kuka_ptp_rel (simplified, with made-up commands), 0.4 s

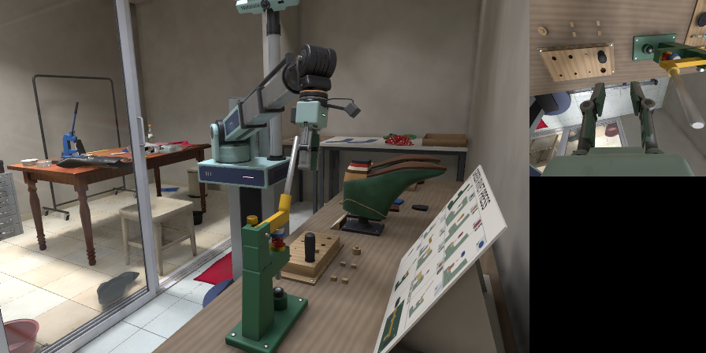R joints -48 105 170 170 -9 -97 137, 616 572 277, 21 0 -98, 98 -1 21, 38. Torso joints 597. Base. Camera 1337 843 420, -86 -46 -22, -46 89 -3

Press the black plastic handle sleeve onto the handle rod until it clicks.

PTP_REL {A1 1.33, A2 -6.25, A3 0.3, A4 0.3, A5 5.46, A6 1.05, A7 -0.15}
